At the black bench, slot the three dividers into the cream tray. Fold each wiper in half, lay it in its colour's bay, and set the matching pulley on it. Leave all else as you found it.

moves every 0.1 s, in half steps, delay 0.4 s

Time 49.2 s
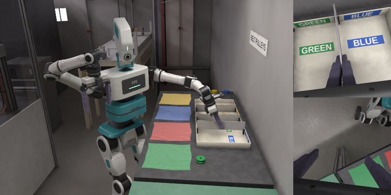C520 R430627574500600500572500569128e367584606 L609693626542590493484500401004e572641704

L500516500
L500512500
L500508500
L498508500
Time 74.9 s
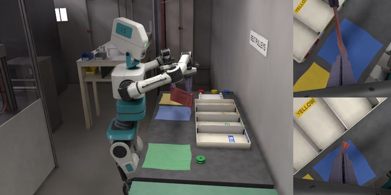C520 R567658693506599491417500445003e536603629 L543658728519594472417500445003e523628814

B501500513
B501500513
B501500514
B501500515
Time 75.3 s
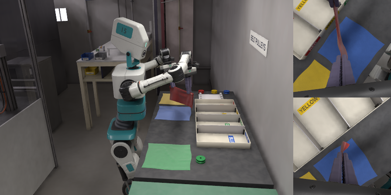C520 R567658696506599492418500442003e539603632 L543658731519594472418500442003e520628816

B501500516
B501500517
B501500517
B501500517
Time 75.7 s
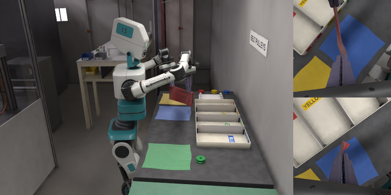C520 R568658701507599492421500439003e542603635 L542658734521594473421500439003e515628818

B501500517
B502500518
B502500518
R502500500 B501500517
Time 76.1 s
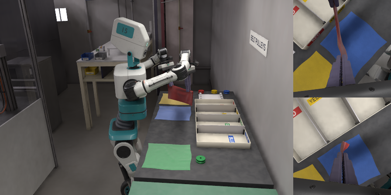C520 R568658706507599492424500435003e545603640 L540658739522594474424500435003e509628821

B501500516
B501500516
B501500516
B501500515
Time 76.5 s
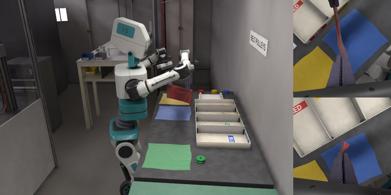C520 R568658713507599492428500431003e549603645 L539658743523594475428500431003e503628824

B501500514
B501500513
B501500511
B501500510
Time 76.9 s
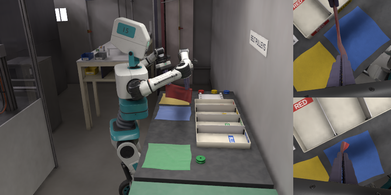C520 R567658718508599493431500428003e552603650 L537658747524594476431500427003e497628826

B501500509
B500500508
B500500507
B500500505
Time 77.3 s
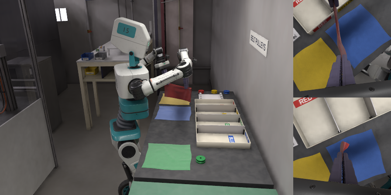C520 R567658723508599493434500425003e554603654 L535658751525594478434500425003e491628828

B501500504
hold
hold
hold
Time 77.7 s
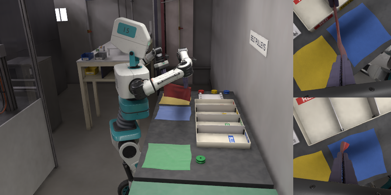C520 R566658725508599493436500423003e555603656 L534658752526594478436500423003e489628829

hold
hold
hold
hold
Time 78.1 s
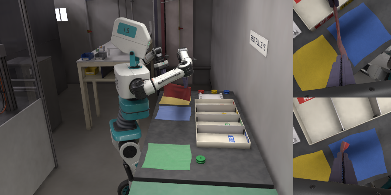C520 R567658726508599493436500423003e556603657 L534658753526594478437500423003e488628829

hold
hold
hold
hold
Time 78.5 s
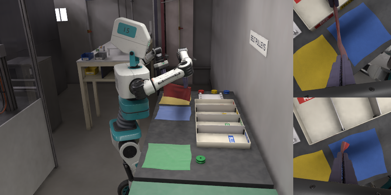C520 R566658726508599494436500423003e556603657 L534658753526594478437500423003e489628829

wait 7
R540500505507492492500 L532500496502492498500
R580500509513484483500 L567500490504484494500
R594500508515482481500 L579500487506482494500
R590500508515484483500 L575500489506482494500
R581500511515486483500 L571500491505482492500
R579500511515486483500 L569500490505484492500
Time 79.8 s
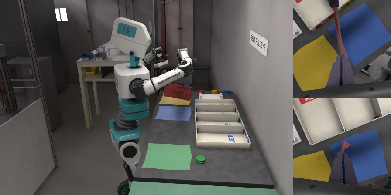C520 R570658727511599496438503421003e556603656 L536658753527594479438501421003e491628828

R577500511515486485500 L567500490506486494500
R575500511515486487500 L565500492506486494500
R569502510515488487500 L563500492504486494500
R567500510515490487500 L561500494504486494500
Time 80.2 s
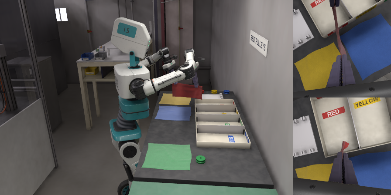C520 R589658729523597509450520416003e558606650 L553658750533594487449506414003e502626821

R563502510515490489500 L557502494506486494500
R561502512515490489500 L555502493506488494500
R557502512515490489500 L552502495504488494500
R555502512515492491500 L550502497504488494500
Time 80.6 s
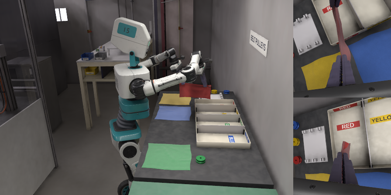C520 R606659731531592522462533414003e559610647 L567658748536593495459511409003e511625813

R552502509512492493500 L546502497504490496500
R547502511512492493500 L544502497504492496500
R543504511512494493500 L542502497504492496500
R541504511512494493500 L538502498504492496500
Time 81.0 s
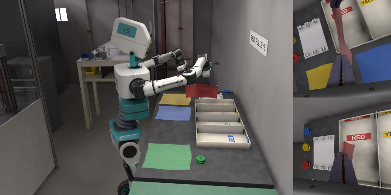C520 R619659733536587534471545415003e560614645 L579659747539592502468516407003e517623806

R537504510510494493500 L534502500504492496500
R535504512510494495500 L532504500504492496500
R533506512510496495500 L530508502504494496500
R531510512510496495500 L530510502502494496500
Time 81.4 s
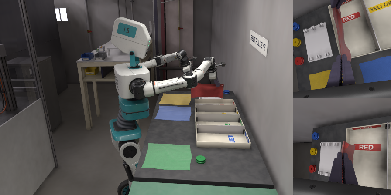C520 R630660735538581544479554419003e561619646 L589659746541591508475520405003e522622800

R529514512510496497500 L528514504502494496500
R527520512508496497500 L526518504504496496500
R521522509506498496500 L518522503
R514524507504500498500 L512524503502498498500
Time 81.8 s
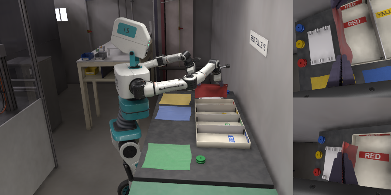C520 R638661738539576552484561422003e561623648 L596661746542590513481523405003e524622795

R506526504502500498500 L506526502
R502528502 L502528502
R502532500 L500532502
R502532502 L500532500
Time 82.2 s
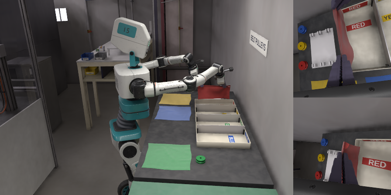C520 R643665740539572558488566426003e561627652 L601665747544588516484525405003e526623792

R500522502 L500520500
hold
L498500500
hold
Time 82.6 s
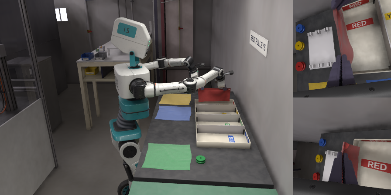C520 R644671741539571558489567426003e561630652 L602671747544588517485526405003e526626793

hold
hold
hold
hold
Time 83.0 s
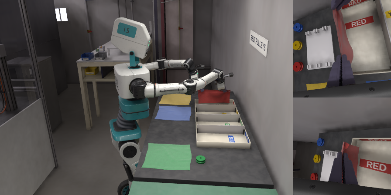C520 R644674741539571558489567426003e561632652 L602673747544588517485526405003e526628793

hold
hold
hold
R501510490498500502500 L499510492
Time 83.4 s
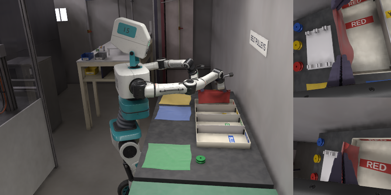C520 R644674741539571558489567426003e561632652 L602674747544588517485526405003e526628793

R499522482496500502500 L499522482
R499528478494500500500 L500528476498500500500
R500528476494500500500 L498526476
R498530474492500501500 L495528478498500500500
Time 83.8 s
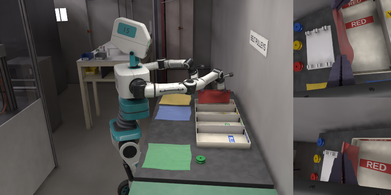C520 R644674741539571558489567426003e561632652 L602674747544588517485526405003e526628793

R498530474490500501500 L498530474498500502500
R498528474488500501500 L498530472498500500500
R498528474488500503500 L498528474498500498500
R498530474486500503500 L496528474496500498500
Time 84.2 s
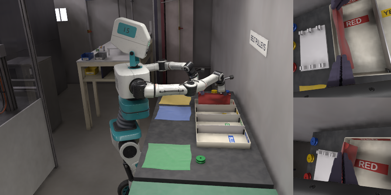C520 R644680736539574555488563424003e561633649 L602680742544588516485525404003e527630791

R498530474486500501500 L496528474496500498500
R498528474486500501500 L496528474496502498500
R496528472486500503500 L496528474496502498500
R496526476486500503500 L496526476496500500500
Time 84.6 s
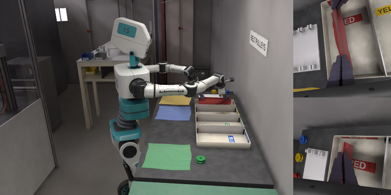C520 R643686730537579548487556418003e561634648 L601686736544588515485524404003e528634788

R497526478486500501500 L496526476494500500500
R497524478486500501500 L497524478
R497522478486500501500 L497520480496500500500
R497520480486500501500 L497520482
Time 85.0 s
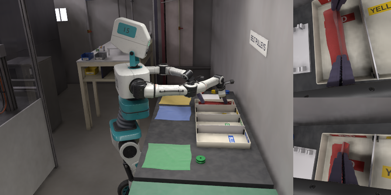C520 R642693724536585540486547413003e561635648 L600692731546588512485521403003e528637786

R497518484488500503500 L497518484
R499510492492500501500 L497510490
hold
hold
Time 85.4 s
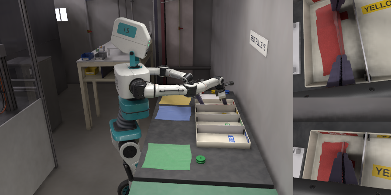C520 R641698719535589531486537408003e561635649 L600697726546588509485518403003e529641784

hold
R502502498492500501515 L500502500498500500515
R500502498486500503500 L500502498
R500500500488500501500
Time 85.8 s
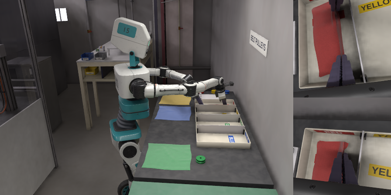C520 R641700717534590526486533407003e561635651 L599699724546588509485518403003e529642782

hold
R500500498498502500500
R500500498498502500500
R498498498496500500500 L500496498
